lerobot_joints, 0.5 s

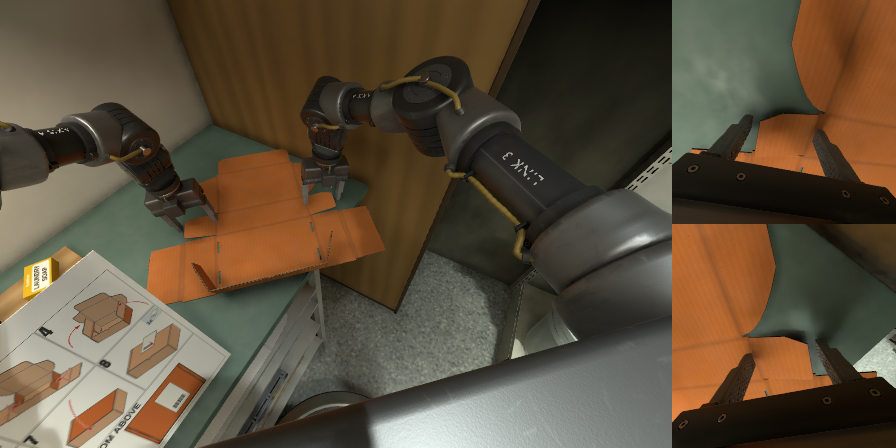R joints 89 1 -124 47 -57 26 -38, 657 -106 799, 0 12 -99, 4 -99 -12, 80. L joints 91 17 -123 60 -56 21 -39, 647 222 799, 0 -12 -99, 3 -99 12, 80. Torso joints 701. Base. Camera 122 -17 1388, 59 -14 -80, -23 -97 0
{"right_j1.pos": 89.2, "right_j2.pos": 0.7, "right_j3.pos": -124.0, "right_j4.pos": 46.6, "right_j5.pos": -57.5, "right_j6.pos": 26.4, "right_j7.pos": -38.3, "right_grip.pos": 73, "left_j1.pos": 91.4, "left_j2.pos": 16.7, "left_j3.pos": -123.3, "left_j4.pos": 60.0, "left_j5.pos": -55.8, "left_j6.pos": 21.3, "left_j7.pos": -39.0, "left_grip.pos": 73, "t1.pos": 700.6, "forward.pos": 0.0, "left.pos": 0.0, "turn_left.pos": 0.0}

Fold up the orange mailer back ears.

{"right_j1.pos": 91.1, "right_j2.pos": 2.9, "right_j3.pos": -120.5, "right_j4.pos": 50.0, "right_j5.pos": -57.1, "right_j6.pos": 26.5, "right_j7.pos": -37.6, "right_grip.pos": 59, "left_j1.pos": 92.9, "left_j2.pos": 18.8, "left_j3.pos": -120.4, "left_j4.pos": 62.7, "left_j5.pos": -55.6, "left_j6.pos": 22.4, "left_j7.pos": -38.0, "left_grip.pos": 59, "t1.pos": 700.6, "forward.pos": -0.1, "left.pos": 0.0, "turn_left.pos": 0.0}
